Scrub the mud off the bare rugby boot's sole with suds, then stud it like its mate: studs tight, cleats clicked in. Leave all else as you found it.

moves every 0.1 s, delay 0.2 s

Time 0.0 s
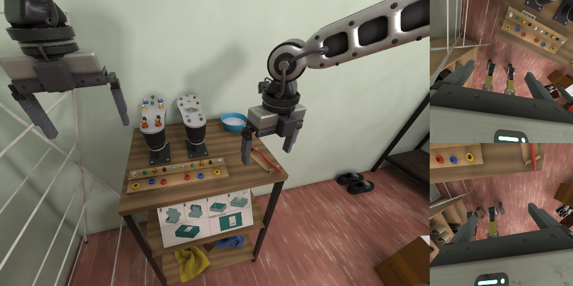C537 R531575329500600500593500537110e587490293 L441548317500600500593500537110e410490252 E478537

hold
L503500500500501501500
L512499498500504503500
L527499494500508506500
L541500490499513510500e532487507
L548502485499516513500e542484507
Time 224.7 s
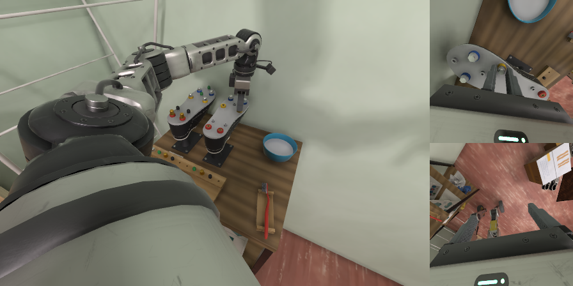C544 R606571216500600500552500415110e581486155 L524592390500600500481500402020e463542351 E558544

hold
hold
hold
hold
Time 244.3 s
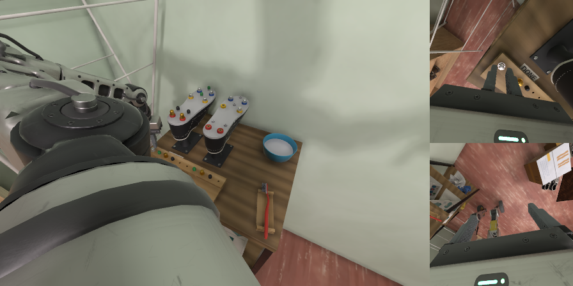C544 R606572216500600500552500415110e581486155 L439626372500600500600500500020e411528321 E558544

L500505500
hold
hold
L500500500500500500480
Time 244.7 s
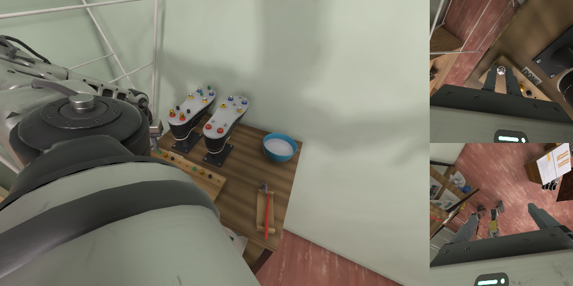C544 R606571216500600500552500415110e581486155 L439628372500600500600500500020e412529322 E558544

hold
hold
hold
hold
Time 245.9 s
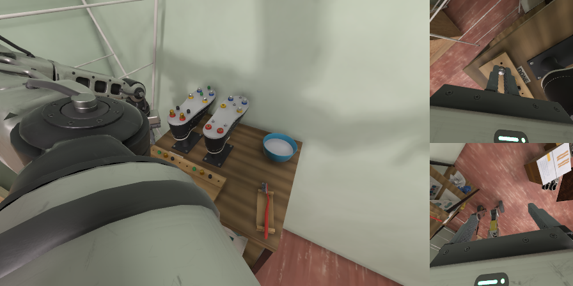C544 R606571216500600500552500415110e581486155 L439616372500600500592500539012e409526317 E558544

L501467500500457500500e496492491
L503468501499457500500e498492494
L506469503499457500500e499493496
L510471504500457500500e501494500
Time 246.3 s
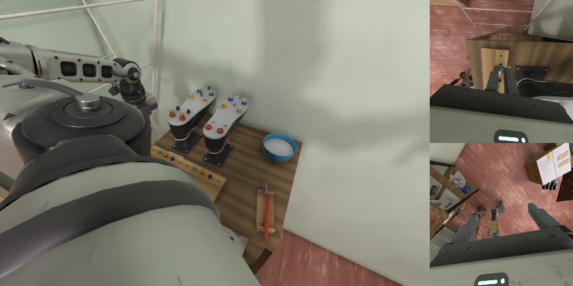C544 R606572216500600500552500415110e581486155 L440600372500600500542500591012e407522313 E558544

L514472505500457500500e503495504
L518475507500457500500e505496508
L521477508500457500500e507496511
L524481509500457500500e509497514
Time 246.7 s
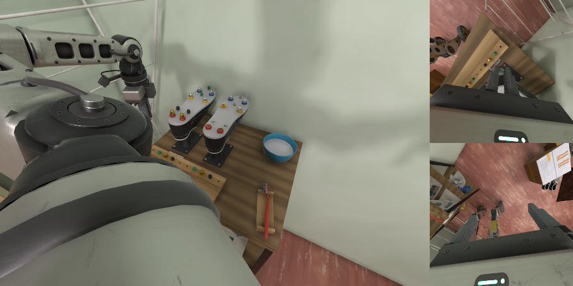C544 R606571216500600500552500415110e581486155 L447588375500600500478500598012e408520314 E558544

L526484510500457500500e511502518
L527487511500457500500
L528489512500457500500
L530492511500457500500
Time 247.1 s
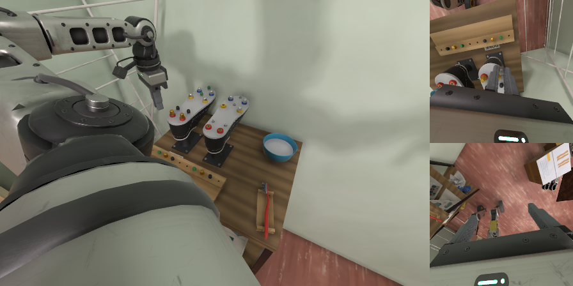C544 R606571216500600500552500415110e581486155 L458581379500600500423500564012e413520322 E558544

L530494511500457500500
L530495511500457500500
L530496512501457500500
L530498512501457500500
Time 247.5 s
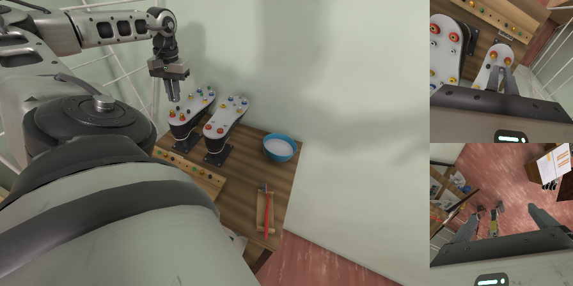C544 R606571216500600500552500415110e581486155 L470579383500600499401500513012e421522331 E558544

L530499512500457500500
L530500512500457500500
L530500511500457500500
L530500511500457500500
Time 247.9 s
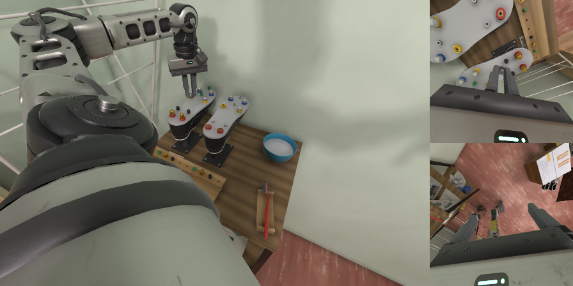C544 R606571216500600500552500415110e581486155 L484578388500600500413500450012e431528340 E558544

L531500512501457500500
L531500512501457500500
L530501512500457500500e530511513
L529504511500457500500
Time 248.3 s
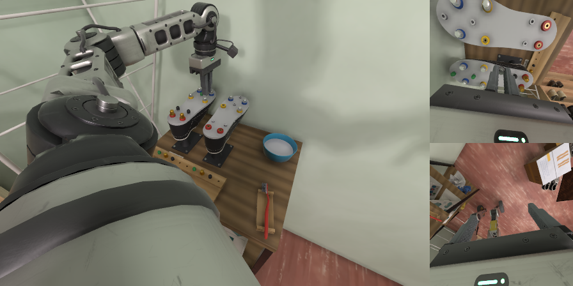C544 R606571216500600500552500415110e581486155 L499578394500600500470500405012e444535347 E558544

L527508510501458500500
L518517507500464500500
L509521504500472499500
L503514501500485500500
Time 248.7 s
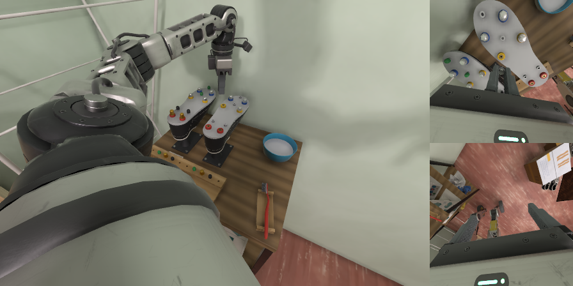C544 R606571216500600500552500415110e581486155 L508582397500600500522500402012e455539350 E558544

L501504500500495500500
hold
hold
hold
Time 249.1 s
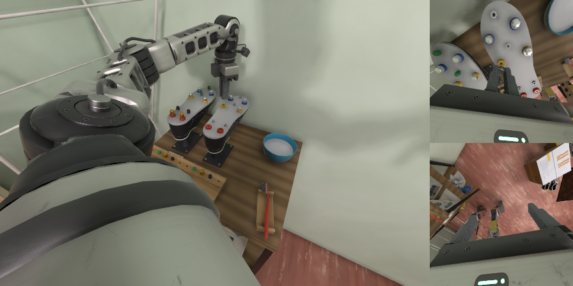C544 R606571216500600500552500415110e581486155 L509585398500600500535500407012e456540350 E558544

hold
hold
L500507500
L500513500
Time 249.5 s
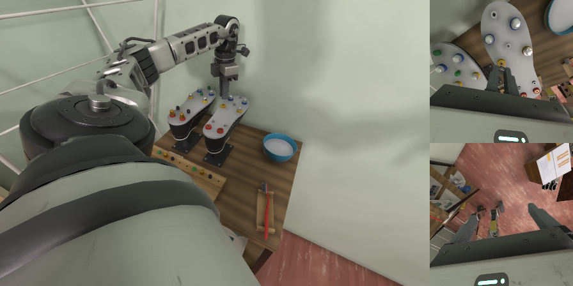C544 R606571216500600500552500415110e581486155 L509585398500600500535500406012e456540350 E558544

L500514500
L500511500
L500508500
L500505500
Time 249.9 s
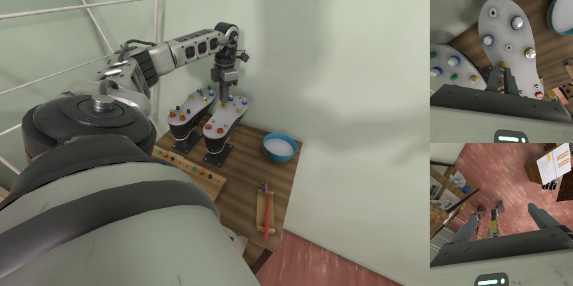C544 R606571216500600500552500415110e581486155 L509591398500600500535500406012e455541350 E558544

L501503500
L500502500
hold
hold
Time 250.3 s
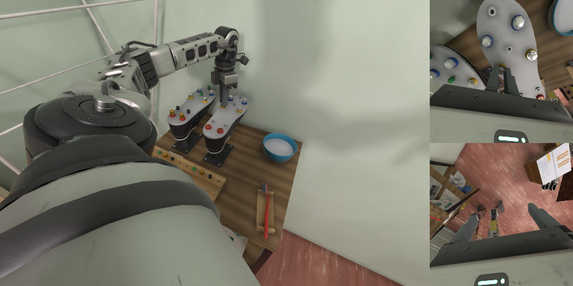C544 R606571216500600500552500415110e581486155 L509592398500600500535500406012e455541350 E558544

L500502500500523500500
L500502500500547500500
L500501500500555500500
L500501500500556500500
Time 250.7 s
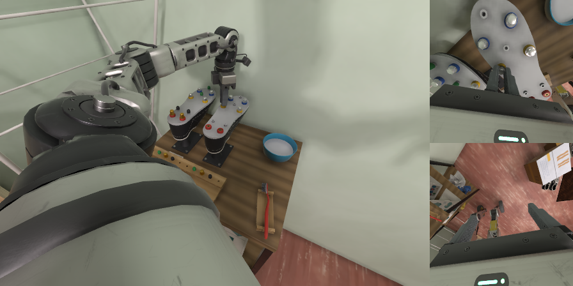C544 R606571216500600500552500415110e581486155 L509592398500600500492500400012e455541350 E558544

L500501500501556500500
L500501501501555500500
L500501501500555500500
L500501501500555500500
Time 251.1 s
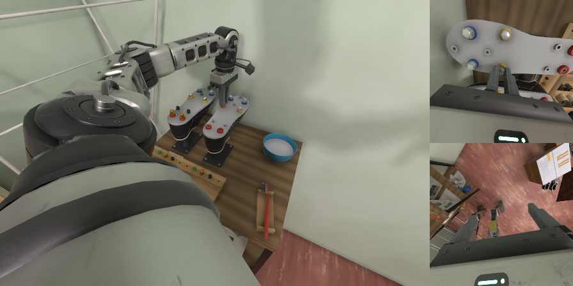C544 R606571216500600500552500415110e581486155 L509592398500600500420500440012e455541350 E558544

L500501501500555500500
L500501501500555500500
L500501501500555500500
L500501501500555500500
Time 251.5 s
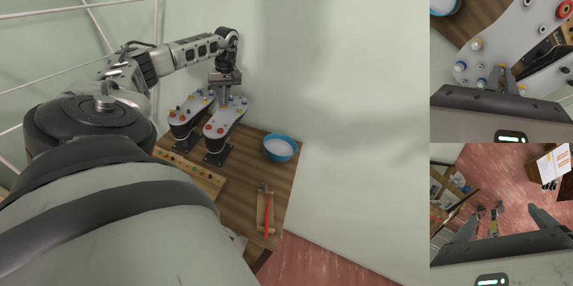C544 R606571216500600500552500415110e581486155 L509592398500600500402500519012e455541350 E558544

L501501501500555500500
L501501501500555500500
L501501501500555500500
L501501501500556500500
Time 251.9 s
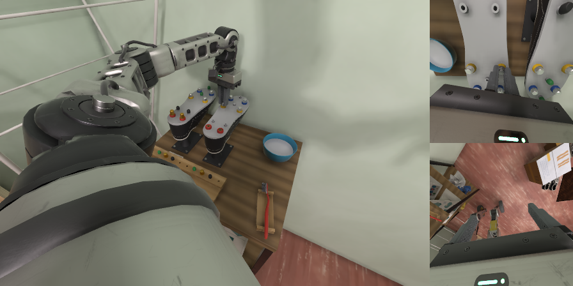C544 R606571216500600500552500415110e581486155 L509592398500600500448500586012e455541350 E558544

L501501501500556500500
L501501501500555500500
L501501500500555499500
L501501500500555500500
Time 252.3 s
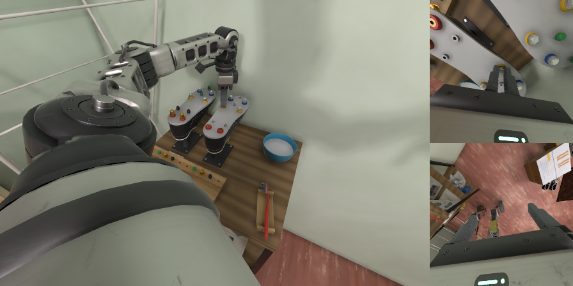C544 R606571216500600500552500415110e581486155 L509592398500600500519500598012e455541350 E558544

L501501500500555500500e499496500
L501501500500555500500
L501501500500555500500
L501501500500556500500
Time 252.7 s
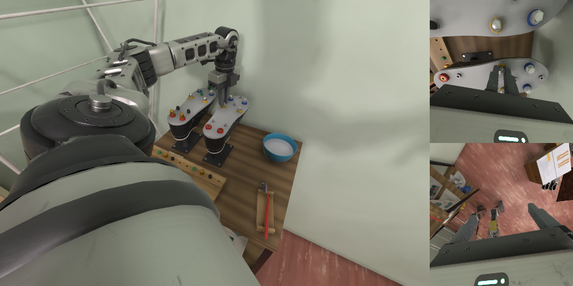C544 R606571216500600500552500415110e581486155 L509592398500600500586500552012e455540350 E558544

L501501500500556500500
L500501500500553500500
L500501500500542500500
L500501500500528500510
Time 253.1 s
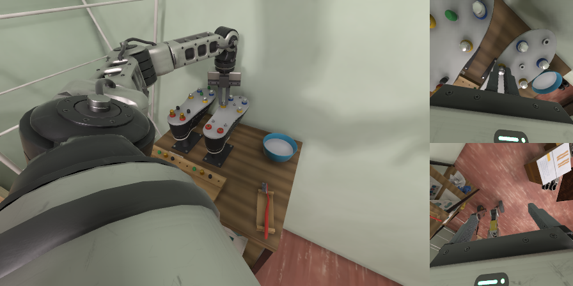C544 R606571216500600500552500415110e581486155 L509592398500600500596500472012e455540350 E558544

L500501500500515500508
hold
hold
hold
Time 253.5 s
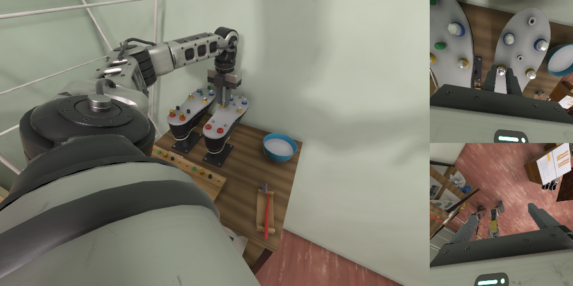C544 R606571216500600500552500415110e581486155 L509593398500600500585500447020e455540350 E558544

hold
L500500500500477500500
L500500500500455500500
L500500500499448500500
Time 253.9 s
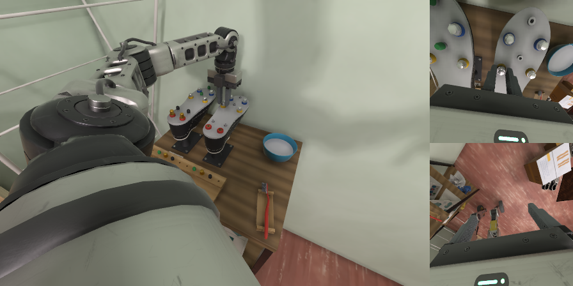C544 R606571216500600500552500415110e581486155 L509593398500600500595500468020e455540350 E558544

L500499500500447500500
L500500500500447500500
L500500500500447500500
L500500500500447500500
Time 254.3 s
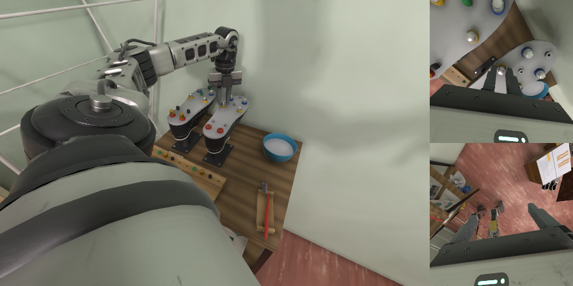C544 R606571216500600500552500415110e581486155 L509592398500600500593500537020e455540350 E558544

L500500500500447500500
L500500500500447500500
L500500500500447500500
L501500500500447500500
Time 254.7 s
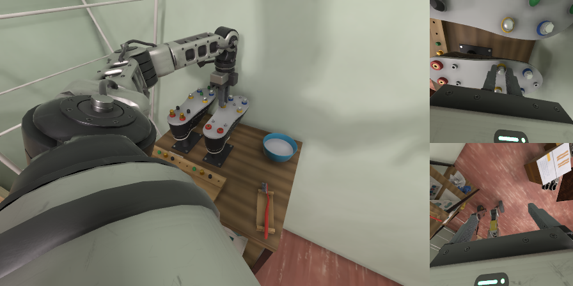C544 R606571216500600500552500415110e581486155 L509592398500600500538500593020e455541350 E558544

L501500500500447500500e500497500
L500500500500447500500
L499500500500447500500
L499501500500447500500
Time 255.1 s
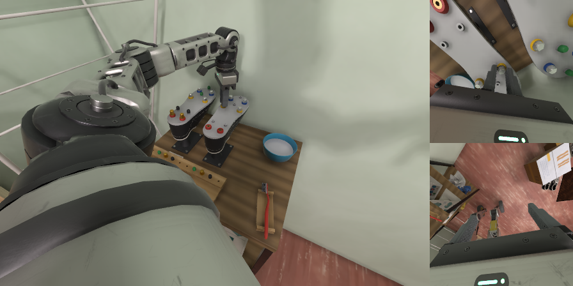C544 R606571216500600500552500415110e581486155 L509592398500600500459500591020e455540350 E558544

L500500500500447500500
L500500500500447500500
L500500500500447500500
L500500500500447500500
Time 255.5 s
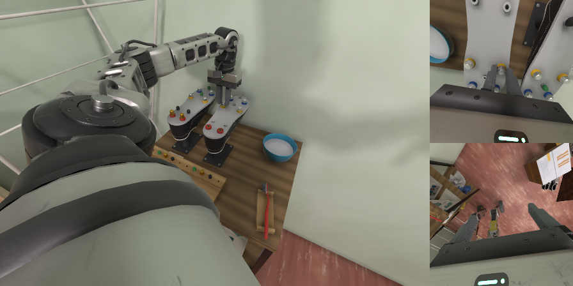C544 R606572216500600500552500415110e581486155 L509593398500600500406500534020e455541350 E558544

L501500500500447500500
L501500500500447500500
L500500500500447500500
L499500500500447500500
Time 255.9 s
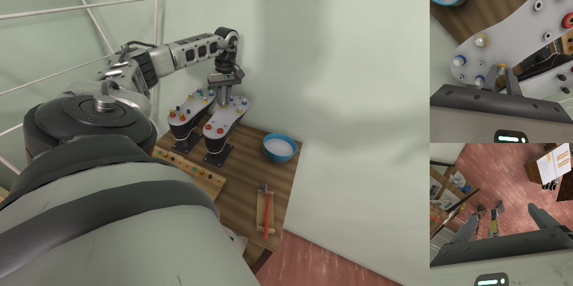C544 R606571216500600500552500415110e581486155 L509593398500600500410500455020e455541350 E558544

L500500500500447500500
L500500500500447500500
L500500500500451500500
L500500500500470500500
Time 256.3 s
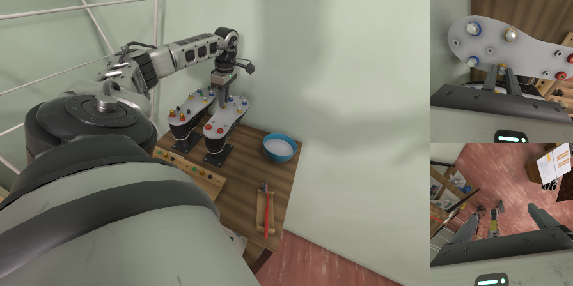C544 R606571216500600500552500415110e581486155 L509593398500600500470500405020e455542350 E558544

L500500500500490500500
hold
L500500500500500500480
hold
